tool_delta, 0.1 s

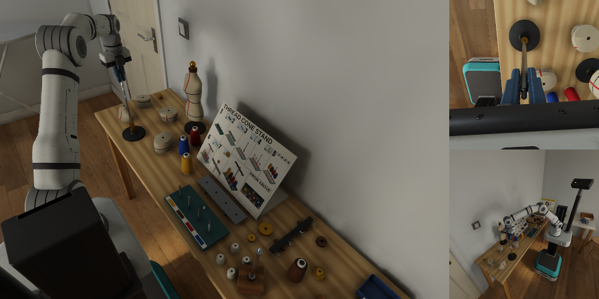R -422 602 1054, -1 100 0, 72 0 69, 10. Base. Camera 919, 3 69 72, 100 -5 0

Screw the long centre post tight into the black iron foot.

R499500500500499552512 B500500500
